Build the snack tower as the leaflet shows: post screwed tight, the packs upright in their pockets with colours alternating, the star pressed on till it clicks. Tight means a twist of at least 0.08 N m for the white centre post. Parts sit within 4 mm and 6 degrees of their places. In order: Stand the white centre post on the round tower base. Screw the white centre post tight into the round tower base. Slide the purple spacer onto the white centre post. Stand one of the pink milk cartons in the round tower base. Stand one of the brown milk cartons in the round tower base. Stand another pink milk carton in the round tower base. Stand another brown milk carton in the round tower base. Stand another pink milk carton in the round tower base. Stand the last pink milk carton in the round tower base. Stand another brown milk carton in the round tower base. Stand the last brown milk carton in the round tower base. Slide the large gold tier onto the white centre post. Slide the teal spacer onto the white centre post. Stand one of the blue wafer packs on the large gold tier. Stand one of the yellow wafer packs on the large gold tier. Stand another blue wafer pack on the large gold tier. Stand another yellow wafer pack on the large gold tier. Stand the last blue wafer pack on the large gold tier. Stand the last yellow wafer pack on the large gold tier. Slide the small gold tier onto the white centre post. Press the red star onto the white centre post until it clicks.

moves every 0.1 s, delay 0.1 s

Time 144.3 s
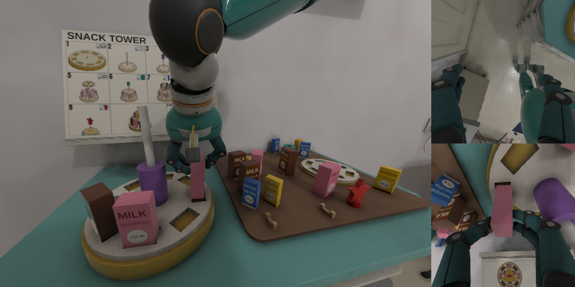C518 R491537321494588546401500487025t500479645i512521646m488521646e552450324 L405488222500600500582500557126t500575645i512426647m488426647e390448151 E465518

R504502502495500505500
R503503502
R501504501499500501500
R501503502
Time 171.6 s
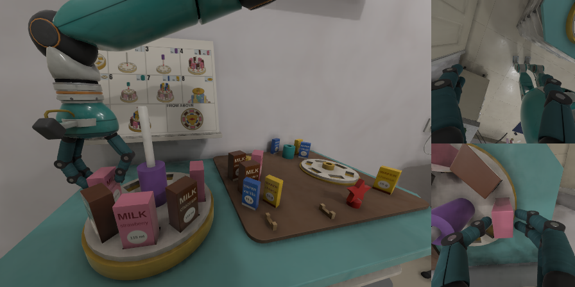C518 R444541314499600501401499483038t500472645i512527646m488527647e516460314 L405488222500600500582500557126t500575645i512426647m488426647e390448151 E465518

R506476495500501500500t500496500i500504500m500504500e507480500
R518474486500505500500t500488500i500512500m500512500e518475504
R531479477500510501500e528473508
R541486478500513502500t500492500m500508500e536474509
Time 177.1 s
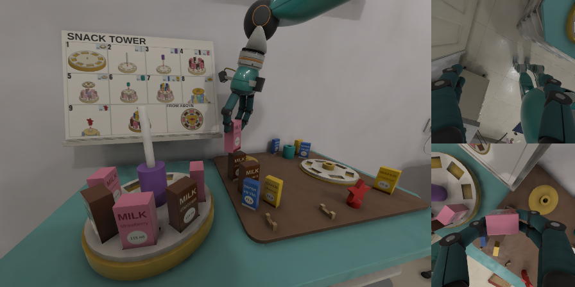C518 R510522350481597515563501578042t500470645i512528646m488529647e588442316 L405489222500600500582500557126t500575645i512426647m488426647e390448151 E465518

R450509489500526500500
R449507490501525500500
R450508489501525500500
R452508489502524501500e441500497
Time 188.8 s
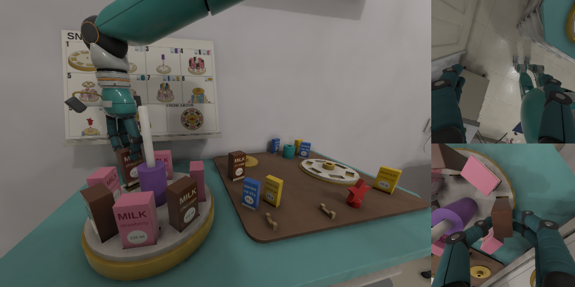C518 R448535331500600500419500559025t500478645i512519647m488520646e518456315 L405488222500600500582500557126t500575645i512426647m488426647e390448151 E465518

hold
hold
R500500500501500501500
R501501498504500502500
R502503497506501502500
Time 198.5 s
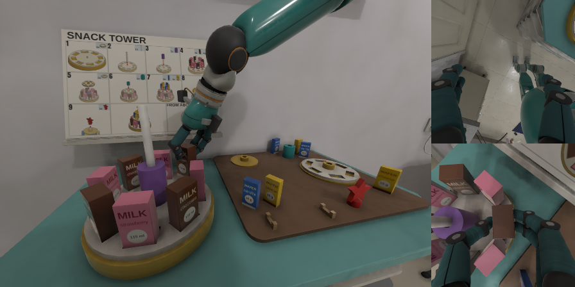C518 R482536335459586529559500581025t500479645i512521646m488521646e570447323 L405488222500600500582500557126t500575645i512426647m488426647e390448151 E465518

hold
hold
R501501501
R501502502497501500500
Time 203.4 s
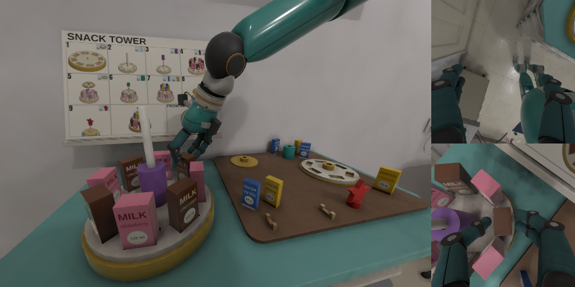C518 R483536336460587529560500580041t500470646i512528647m488528646e572450323 L405489222500600500582500557126t500575645i512426647m488426647e390448151 E465518

R548496512497499495500e540492486
R551503512496498494500
R552504512496498494500
R553506513496499494500
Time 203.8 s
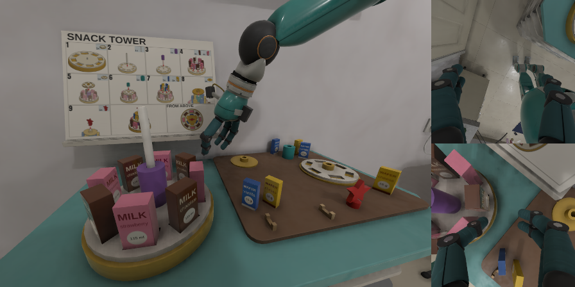C518 R502533341466590525558500581050t500466645i512533647m488533646e589447317 L405489222500600500582500557126t500575645i512426647m488426647e390448151 E465518

R553506513496499494500
R553505513496498493500
R552504513496498493500
R552505513496498493500
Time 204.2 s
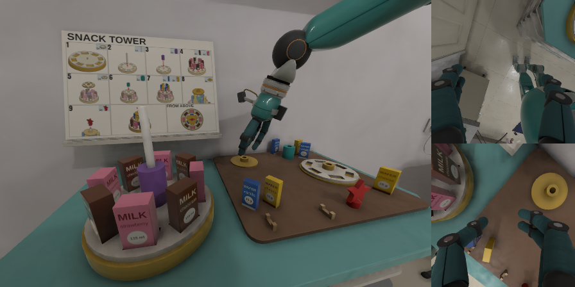C518 R526536346473595519557499582050t500466645i512533647m488533646e604449309 L405489222500600500582500557126t500575645i512426647m488426647e390448151 E465518

R552505513497498494500
R552505513497498494500
R553505513496498493500
R552505513496499493500
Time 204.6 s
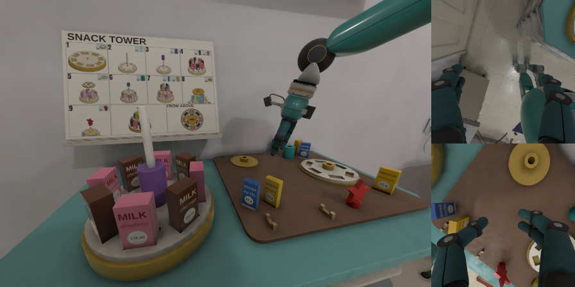C518 R549538352482597513554499584050t500466645i512533647m488533646e614451302 L405489222500600500582500557126t500575645i512426647m488426647e390448151 E465518

R552505513496499494500
R552505512496498494500
R552505512496498494500
R552505513496498494500
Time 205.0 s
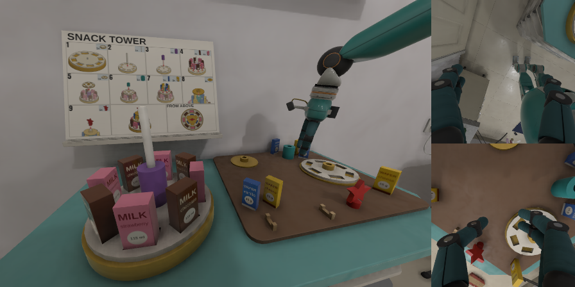C518 R573540357490599507552500585050t500466645i512533647m488533646e618452298 L405489222500600500582500557126t500575645i512426647m488426647e390448151 E465518

R552505513496498494500
R545508511497499494500
R532513508
R518513504
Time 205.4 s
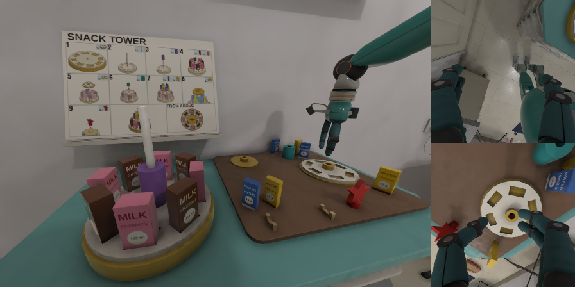C518 R595543363498600501550500587050t500466645i512533647m488533646e618453298 L405489222500600500582500557126t500575645i512426647m488426647e390448151 E465518

R507507502500500499500
R501502500
hold
R500500500
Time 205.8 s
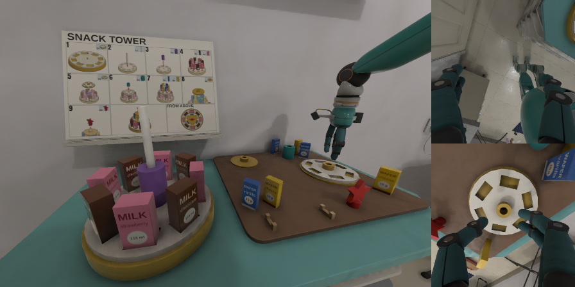C518 R600546364500600500550500587050t500466645i512533647m488533646e617454299 L405489222500600500582500557126t500575645i512426647m488426647e390448151 E465518

R500504501
R499513502
R499520502t500501500i500499500m500499500
R500521501t500508499i500494499m500494500
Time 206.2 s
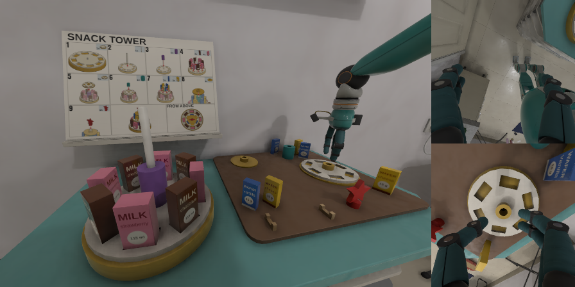C518 R599549364500600500550500587050t500466645i512533647m488533646e616454301 L405489222500600500582500557126t500575645i512426647m488426647e390448151 E465518

R500519500t500502500i500498500m500499500
R500515500t500509498i500493499m500493499
R500510500t500499500i500500501m500499500
R500505500i500501500
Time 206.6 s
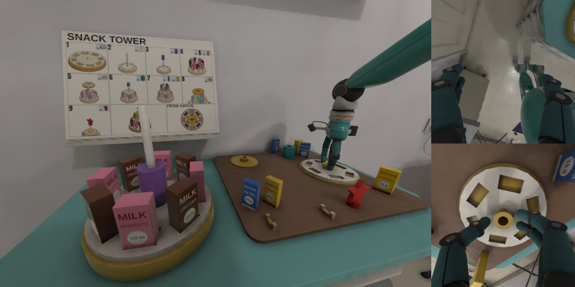C518 R599557364500600500550500587041t500471645i512529646m488529646e613456304 L405489222500600500582500557126t500575645i512426647m488426647e390448151 E465518

Ri500502500m500502501
hold
Rt500507500i500492500m500493500
Rt500511500i500488500m500489500
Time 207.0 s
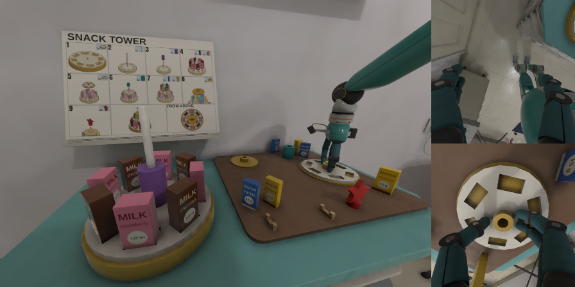C518 R599558365500600500550500587042t500470645i512529646m488529647e613457305 L405489222500600500582500557126t500575645i512426647m488426647e390448151 E465518

Rt500508500i500493500m500493500
Rt500504499i500498499m500497499
Rt500510496i500494497m500493497
Rt500518493i500487495m500487495
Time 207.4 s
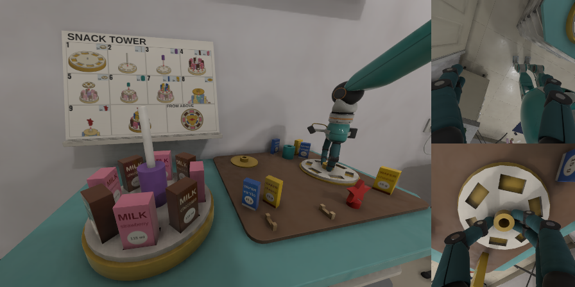C518 R599558364500600500550500587027t500477645i512521646m488522646e613457305 L405489222500600500582500557126t500575645i512426647m488426647e390448151 E465518

R499494500t500517493m500487495
R498481499t500519493i500485495m500484495
R491470497
R481464493
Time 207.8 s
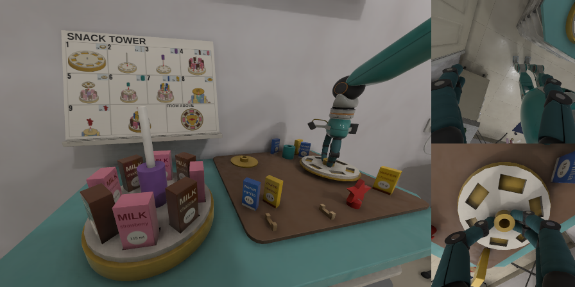C518 R599553364500600500550500586024t500479644i512520645m488521646e614456303 L405489222500600500582500557126t500575645i512426647m488426647e390448151 E465518

R470465490500499500500
R460471486499497500500
R454476484499496500500
R452478484500495500500
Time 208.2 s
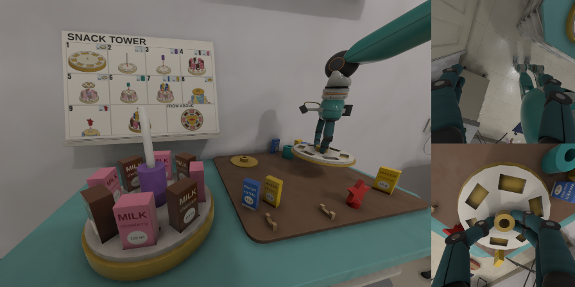C518 R584539359500600500547500588024t500479644i512520645m488520646e618453298 L405489222500600500582500557126t500575645i512426647m488426647e390448151 E465518

R452478484500495501500
R452479483499495501500
R452479483499495500500
R453478483500495500500e483492512
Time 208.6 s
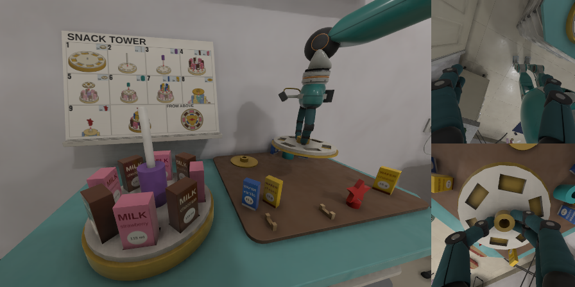C518 R563530352500600500541500591024t500479644i512520645m488520646e615451300 L405489222500600500582500557126t500575645i512426647m488426647e390448151 E465518

R452478483500495500500
R452478483500496500500
R453479483499496500500
R452478484499495501500
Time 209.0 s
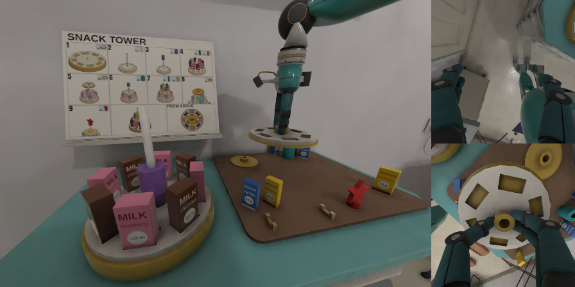C518 R542520344500600501534499594024t500479644i512520645m488520646e607448306 L405489222500600500582500557126t500575645i512426647m488426647e390448151 E465518

R452478483499495501500
R453478483500495500500
R453478484500495500500e464486513
R452478484500495500500e461483510
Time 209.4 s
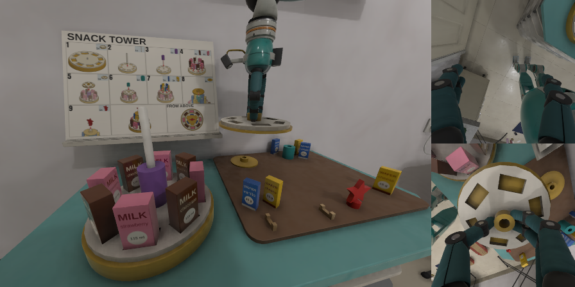C518 R521511336500600500527500596024t500479644i512520645m488520646e594444313 L405489222500600500582500557126t500575645i512426647m488426647e390448151 E465518

R452478484500495500500
R452478483500495501500
R453480483500496501500
R453478484500496501500
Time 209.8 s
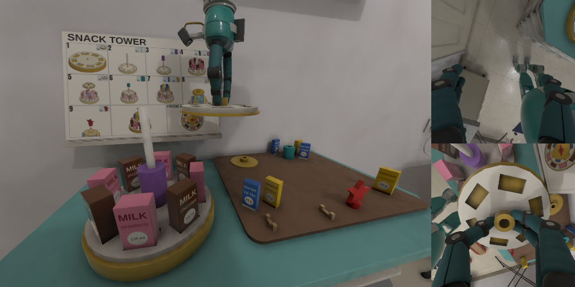C518 R500501329500600500520500598024t500479644i512520645m488520646e576438317 L405489222500600500582500557126t500575645i512426647m488426647e390448151 E465518

R453477484500495500500e456487498
R453478483500495500500e454487495
R454482484500496500500e455490493
R457490485500497500500
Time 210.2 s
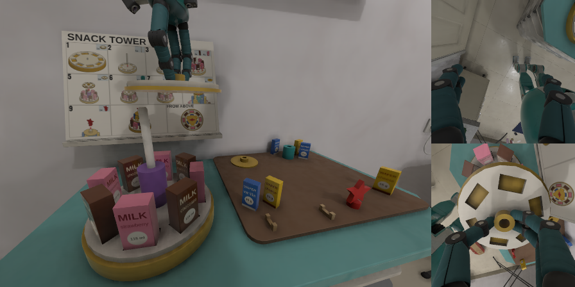C518 R479492322500600500513500599024t500479644i512520645m488520646e557432317 L405489222500600499582500557126t500575645i512426647m488426647e390448151 E465518

R466500488
R482514494
R494518498
R499511499
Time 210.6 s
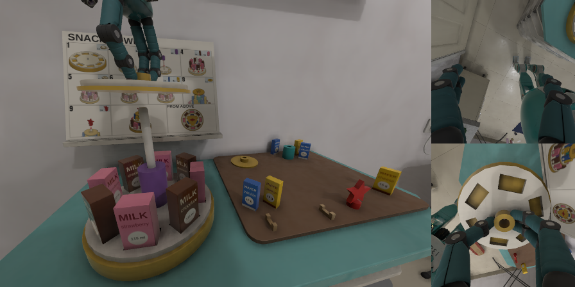C518 R467494318500600500511500599024t500479644i512520645m488520646e543433315 L405489222500600500582500557126t500575645i512426647m488426647e390448151 E465518

hold
R500500500
hold
hold
hold
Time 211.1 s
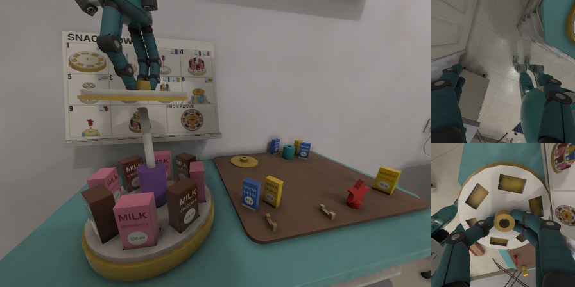C518 R467496317500600500511500599024t500479644i512520645m488520646e542434316 L405489222500600500582500557126t500575645i512426647m488426647e390448151 E465518

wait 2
R500502500
R499504499500501500500
R499505499
R499505499500501500500
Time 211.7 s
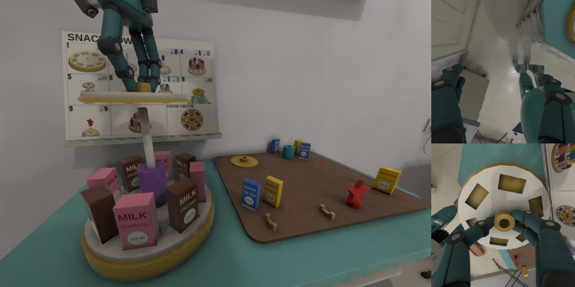C518 R467497317500600500512500599024t500479644i512520645m488520646e542434316 L405489222500600500582500557126t500575645i512426647m488426647e390448151 E465518

R500505500
R500505500
R500504500
R500503500
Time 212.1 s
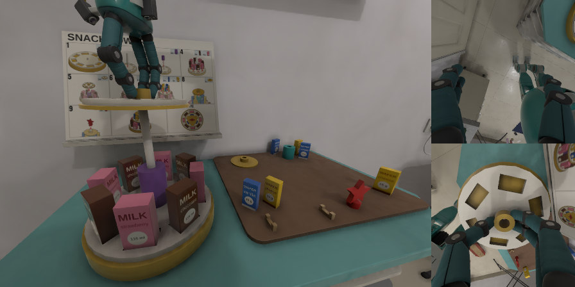C518 R467499317500600500513500599024t500479644i512520645m488520646e542435316 L405489222500600500582500557126t500575645i512426647m488426647e390448151 E465518

R500503500
R500504500
R500504500
R500503500
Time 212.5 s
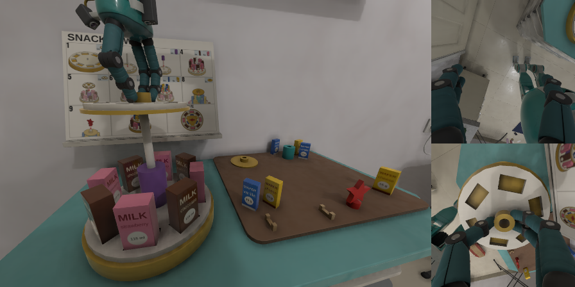C518 R467501317500600500512500599024t500479644i512520645m488520646e542436317 L405489222500600500582500557126t500575645i512426647m488426647e390448151 E465518

hold
hold
hold
R500510500
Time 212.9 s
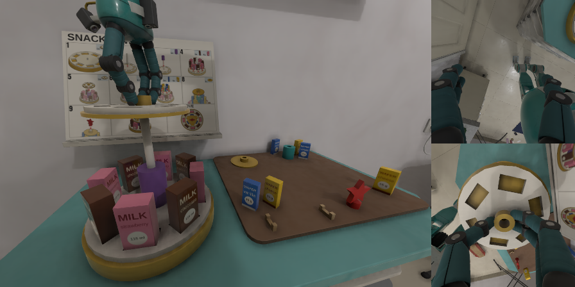C518 R467502317500600500512500599024t500479644i512520645m488520646e542436317 L405489222500600500582500557126t500575645i512426647m488426647e390448151 E465518

R500522500
R500529500i500486496m500484494e495508503
R500529500e496509503
R500530500e496512504
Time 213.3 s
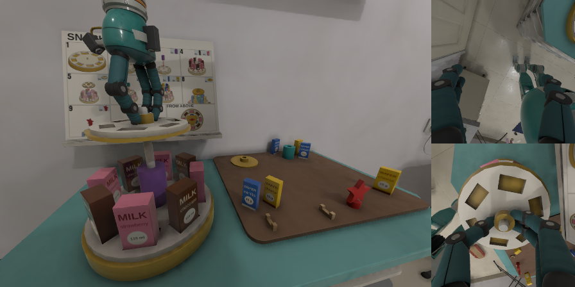C518 R467511317500600500513500599024t500479645i512520646m488520646e541439318 L405489222500600500582500557126t500575645i512426647m488426647e390448151 E465518

R500530500
R500528500
R500523500
R500518500
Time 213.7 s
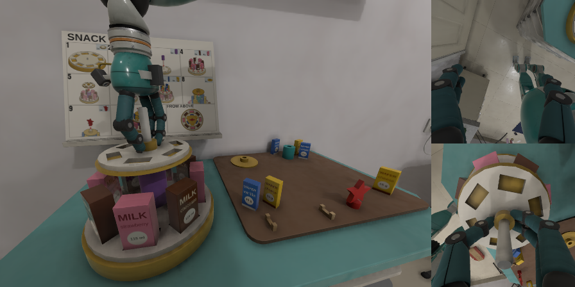C518 R467524317500600500513500599024t500479645i512519646m488520646e539445320 L405489222500600500582500557126t500575645i512426647m488426647e390448151 E465518

R500513500t500514495i500490497m500488496
R500507500t500505499i500496499m500496499
Rt500499500i500501500m500501500
Rt500498500i500502500m500502500
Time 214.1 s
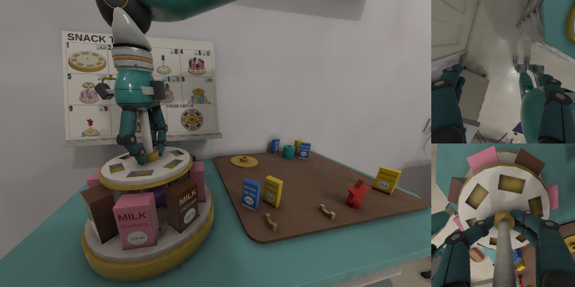C518 R467529317500600500513500599025t500478645i512520646m488521646e538448321 L405489222500600500582500557126t500575645i512426647m488426647e390448151 E465518

Rt500497500i500503500m500503500
Rt500497500i500504500m500504500
Rt500492500i500509500m500508500
hold
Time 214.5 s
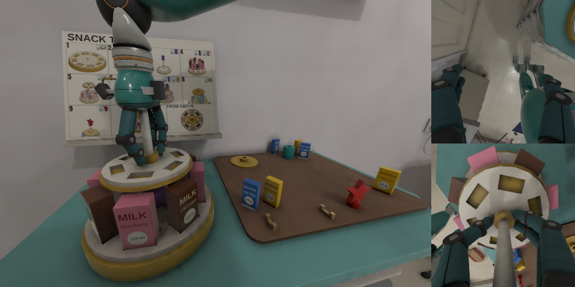C518 R467529317500600500513500599033t500474645i512524646m488525646e538448321 L405489222500600500582500557126t500575645i512426647m488426647e390448151 E465518

Ri500506500m500505500
hold
R500498500
R500487500
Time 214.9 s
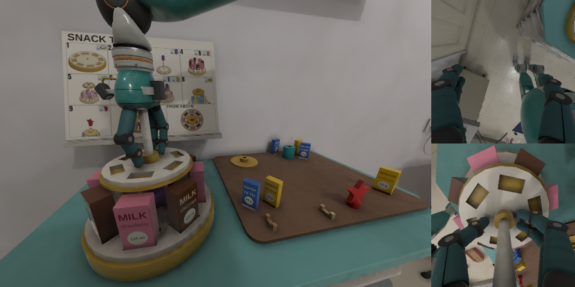C518 R467529317500600500513500599046t500468645i512531646m488531646e538448321 L405489222500600500582500557126t500575645i512426647m488426647e390448151 E465518

R500474500
R501460501
R505453504e510477494
R516458511
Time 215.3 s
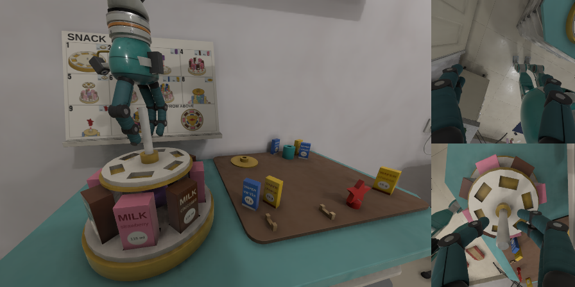C518 R467515318499600500513500599046t500468645i512531646m488531646e540443320 L405489222500600500582500557126t500575645i512426647m488426647e390448151 E465518

R529471519501500499500t500495500i500505500m500505500
R537488525504496497500t500494500i500506500m500507500
R540505528507491495500
R540514528508488493500e525502502
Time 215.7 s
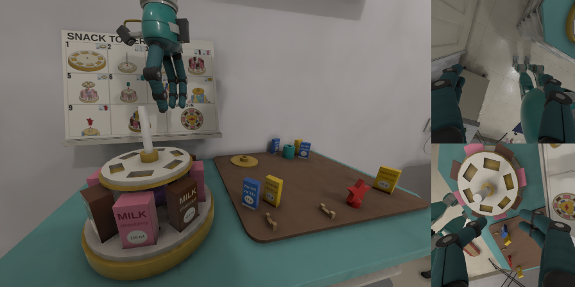C518 R480505327502600504508496600055t500463645i512535646m488536646e552437319 L405488222500600500582500557126t500575645i512426647m488426647e390448151 E465518

R540515528509487492500e524502501
R540515527509487491500e524504501
R541517527509487491500e523505501
R541515528509487491500e523503499
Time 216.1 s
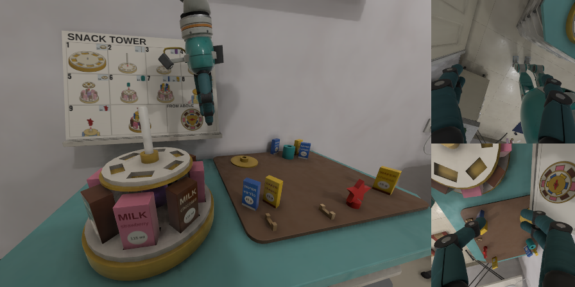C518 R498512339512598519487483598058t500462645i512537646m488537646e563439320 L405489222500600500582500557126t500575645i512426647m488426647e390448151 E465518

R540516527508487490500
R540515527508488490500
R541517527508488489500
R540516528507488489500
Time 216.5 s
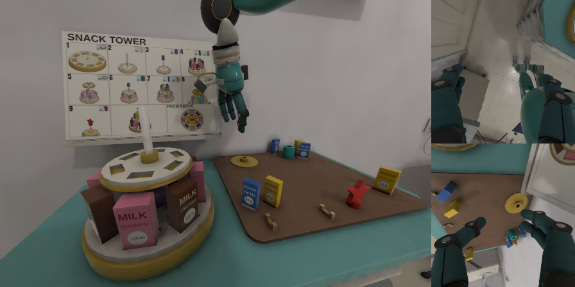C518 R517519352520592534466474590058t500462645i512537646m488538646e573441320 L405489222500600500582500557126t500575645i512426647m488426647e390448151 E465518

R540516528507489489500e517507498
R541516527507489488500e516505497
R540515527507489487500
R540516527507489487500
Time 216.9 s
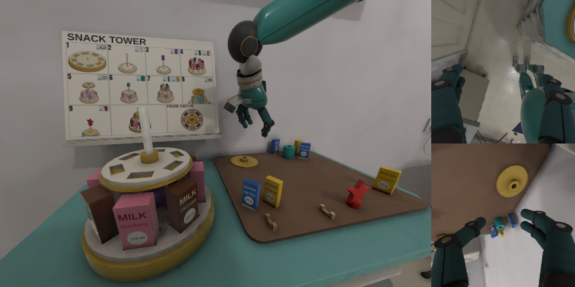C518 R535526364529583547446473580058t500462645i512537646m488538646e582445319 L405489222500600500582500557126t500575645i512426647m488426647e390448151 E465518

R541517527506489487500
R540516527506490487500
R540516528506491486500
R540517528505491486500
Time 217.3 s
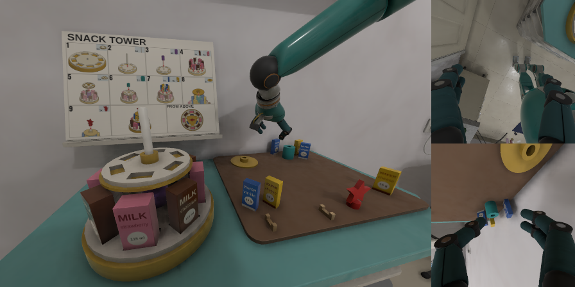C518 R552533377536572560430479568058t500462645i512537646m488538646e588450318 L405489222500600500582500557126t500575645i512426647m488426647e390448151 E465518

R541516528505491485500
R541516527505491485500e511519500
R539516526505492486500
R533513522504494488500
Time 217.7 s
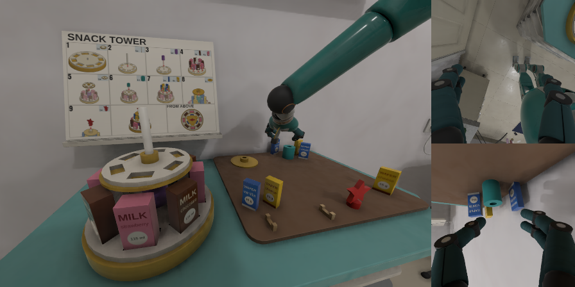C518 R571540389543558569418492557058t500462645i512537646m488538646e593456318 L405489222500600500582500557126t500575645i512426647m488426647e390448151 E465518

R523509516503495491500
R512505508502498495500
hold
R500500500
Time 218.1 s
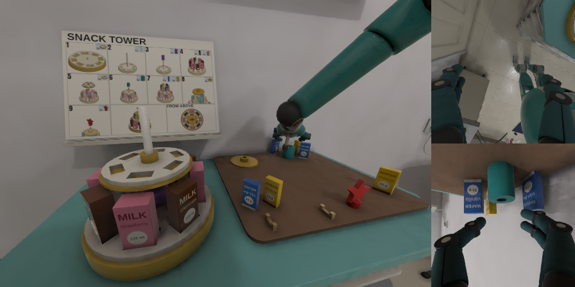C518 R579543396545550574415500552058t500462645i512537646m488538646e593460319 L405489222500600500582500557126t500575645i512426647m488426647e390448151 E465518

hold
R500502500t500496500i500504500m500503500
R500511500
R499520500
R499525500e495518505
